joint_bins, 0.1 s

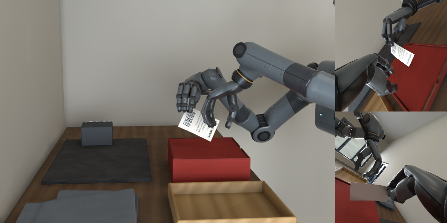R joints 28 30 -3 114 87 -60 -30, 593 -65 201, 30 66 -69, 27 63 73, 0, tips 16 41 122, 24 50 124, 6 55 125, -13 47 121. L joints 67 64 -44 111 -105 74 -152, 522 60 179, 4 1 -100, -85 52 -3, 29, tips 17 -24 123, 26 -69 124, 6 -69 124, -15 -70 121. Torso joints 527. Base. Camera 915 1430 454, -16 -97 -17, -99 17 0

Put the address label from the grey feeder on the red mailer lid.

129 126 125 127 131 126 123 0 128 126 130 128 128 128 128 128 128 128 128 128 128 128 128 128 128 128 128 76 128 128 128 128 128 128 128 128 128 128 128 128 128 128 128 128
